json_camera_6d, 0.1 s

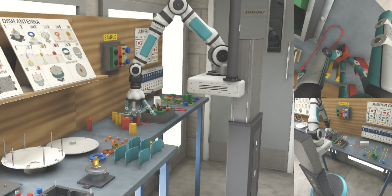R -63 92 2019, 0 98 19, -71 13 -69, 21, tips 0 -18 147, 112 -36 130, 11 15 147, -11 15 147, -112 -36 129. Base. Camera 540, 0 -98 -19
{"arm": {"position": [-0.063, 0.092, 2.019], "rotation": [0.699, 0.137, -0.702, -0.715, 0.131, -0.687], "gripper": 0.021, "thumb": [0.000, -0.018, 0.147], "index": [0.112, -0.036, 0.130], "middle": [0.011, 0.015, 0.147], "ring": [-0.011, 0.015, 0.147], "little": [-0.112, -0.036, 0.129]}, "base": [0.000, 0.000, 0.000]}

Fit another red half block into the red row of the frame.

{"arm": {"position": [-0.063, 0.096, 2.020], "rotation": [0.699, 0.139, -0.702, -0.715, 0.129, -0.687], "gripper": 0.011, "thumb": [0.000, -0.014, 0.147], "index": [0.113, -0.036, 0.129], "middle": [0.007, 0.010, 0.147], "ring": [-0.008, 0.011, 0.147], "little": [-0.112, -0.037, 0.130]}, "base": [0.000, 0.000, 0.000]}
